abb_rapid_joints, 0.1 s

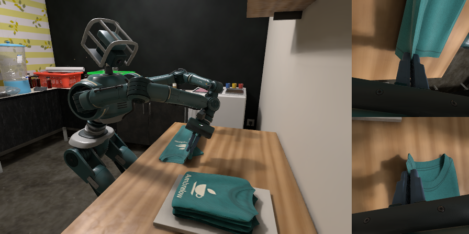R joints 106 14 -124 59 -74 107 -64, 531 -237 853, -30 -49 -82, -92 -6 38, 4. L joints 104 22 -110 64 -57 99 -47, 505 147 861, -37 -3 -93, -93 -6 37, 4. Torso joints 245. Base. Camera 691 -994 1223, -27 92 -29, 96 28 0
T_ROB_R: MoveAbsJ [106.2,14.4,-123.8,58.9,-74.1,106.9,-64.1], vmax, fine, tool0;
T_ROB_R: g_MoveTo 3.5;
T_ROB_L: MoveAbsJ [104.1,21.5,-110.2,63.8,-56.6,98.8,-47.4], vmax, fine, tool0;
T_ROB_L: g_MoveTo 3.6;
Set_torso [244.5];
Set_base [0.0,0.0,0.0];

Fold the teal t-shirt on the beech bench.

T_ROB_R: MoveAbsJ [104.1,12.3,-124.0,53.9,-74.9,106.5,-66.7], vmax, fine, tool0;
T_ROB_R: g_MoveTo 0.2;
T_ROB_L: MoveAbsJ [102.5,19.7,-110.4,59.8,-57.3,98.9,-49.5], vmax, fine, tool0;
T_ROB_L: g_MoveTo 0.6;
Set_base [0.0,-0.2,0.0];
